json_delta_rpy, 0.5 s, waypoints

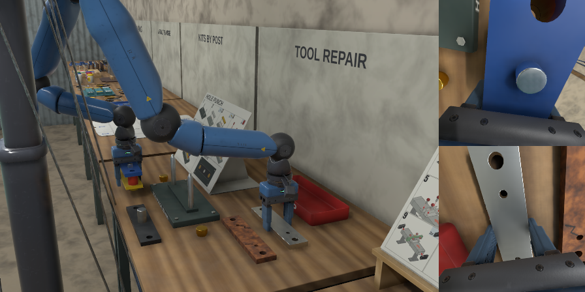R 511 -285 14, 0 0 -100, -100 1 0, 54. L 181 156 29, 0 0 -100, -100 0 0, 58. Base. Camera -29 -1218 569, 35 89 -29, 93 -37 0

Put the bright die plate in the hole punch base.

{"right": {"position": {"x": -2.9, "y": 3.8, "z": 111.4}, "rotation": {"roll": 0.1, "pitch": -0.4, "yaw": 0.0}, "grip": 0.47}, "left": {"position": {"x": -0.6, "y": -0.4, "z": 7.0}, "rotation": {"roll": 0.1, "pitch": -0.1, "yaw": 0.0}, "grip": 0.52}, "base": {"forward": 0.0, "left": -0.1, "turn_left": 0.0}}
